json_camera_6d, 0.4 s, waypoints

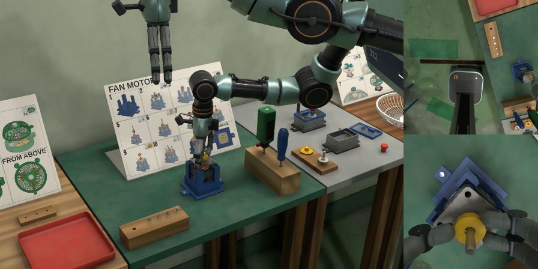R 3 70 1619, 0 87 50, 25 -48 84, 25, tips 0 -23 130, 12 18 131, -12 19 131. L -91 -148 1110, -2 87 50, -20 -49 85, 126, tips 0 75 145, 12 -74 147, -12 -74 147. Base. Camera 964, 1 -87 -49
{"right": {"position": [0.003, 0.070, 1.619], "rotation": [-0.968, -0.125, 0.219, 0.252, -0.482, 0.839], "gripper": 0.025, "thumb": [0.000, -0.023, 0.130], "index": [0.012, 0.018, 0.131], "middle": [-0.012, 0.019, 0.131]}, "left": {"position": [-0.091, -0.148, 1.110], "rotation": [-0.980, 0.083, -0.178, -0.196, -0.490, 0.849], "gripper": 0.126, "thumb": [0.000, 0.075, 0.145], "index": [0.012, -0.074, 0.147], "middle": [-0.012, -0.074, 0.147]}, "base": [0.000, 0.000, 0.000]}

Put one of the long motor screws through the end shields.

{"right": {"position": [-0.002, 0.026, 1.595], "rotation": [-0.968, -0.161, 0.194, 0.248, -0.469, 0.848], "gripper": 0.039, "thumb": [0.000, -0.028, 0.130], "index": [0.012, 0.027, 0.131], "middle": [-0.012, 0.027, 0.130]}, "left": {"position": [-0.091, -0.148, 1.110], "rotation": [-0.980, 0.083, -0.178, -0.196, -0.490, 0.849], "gripper": 0.126, "thumb": [0.000, 0.075, 0.145], "index": [0.012, -0.074, 0.147], "middle": [-0.012, -0.074, 0.147]}, "base": [0.000, 0.000, 0.000]}
